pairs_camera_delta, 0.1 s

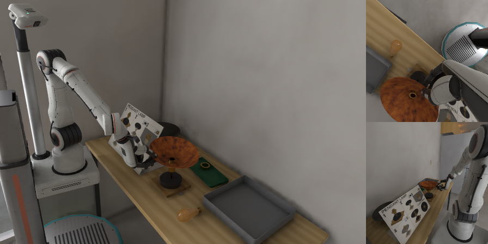R -141 164 1259, 68 9 72, -33 92 19, 0, tips 26 65 174, 31 86 176, 6 83 173, -14 57 94, -31 55 84. Camera 905, 8 -91 -42

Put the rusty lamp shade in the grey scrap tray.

position x=+2 y=-14 z=-7 rotation rx=+0.3 ry=+0.3 rz=-0.5 thumb thumb_x=-6 thumb_y=+13 thumb_z=-6 index index_x=-1 index_y=-11 index_z=-4 middle middle_x=+1 middle_y=-10 middle_z=-5 ring ring_x=+0 ring_y=+0 ring_z=+0 little little_x=+0 little_y=+0 little_z=+0
